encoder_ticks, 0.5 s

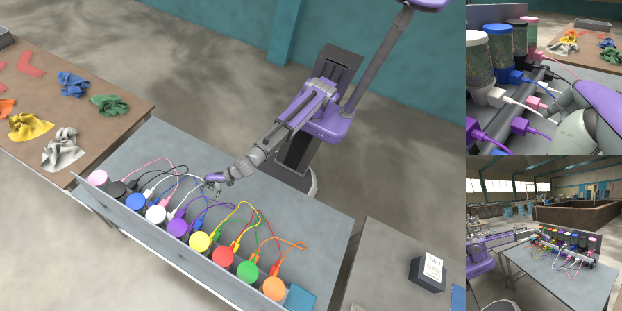R joints 8 90 144 -38 -57 101, 796 -197 240, 54 2 -84, 5 -100 1, 32, tips 15 13 122, 15 83 123, 6 36 87, -9 31 79, -18 32 70. Torso joints 704. Base. Camera 1198 125 1309, -50 -26 -83, -54 84 6
2143,3068,144,1618,1404,3203,32,15,13,122,15,83,123,6,36,87,-9,31,79,-18,32,70,704,0,0,2048

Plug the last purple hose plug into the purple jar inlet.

2159,3117,79,1645,1373,3153,32,15,13,122,15,83,123,6,36,87,-9,31,77,-18,33,71,704,0,0,2048
